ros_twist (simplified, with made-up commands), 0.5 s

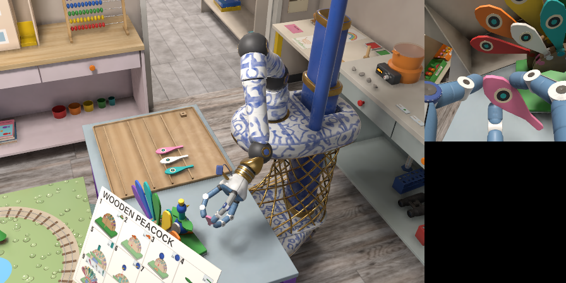R 497 502 143, 78 45 -43, 1 -70 -71, 34, tips 0 -24 145, 23 13 146, -22 13 146. Base. Camera 835 1339 1140, -29 -73 -62, -94 35 2

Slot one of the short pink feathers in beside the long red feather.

twist: {linear: {x: 0.136, y: 0.109, z: -0.019}, angular: {x: -0.57, y: -0.99, z: -0.26}}
gripper: {position: 0.019}
thumb: {thumb_x: 0.000, thumb_y: -0.002, thumb_z: 0.000}
index: {index_x: -0.002, index_y: 0.000, index_z: -0.002}
middle: {middle_x: 0.000, middle_y: 0.000, middle_z: 0.000}
cmd_vel: {linear: {x: 0.000, y: 0.000}, angular: {z: 0.000}}
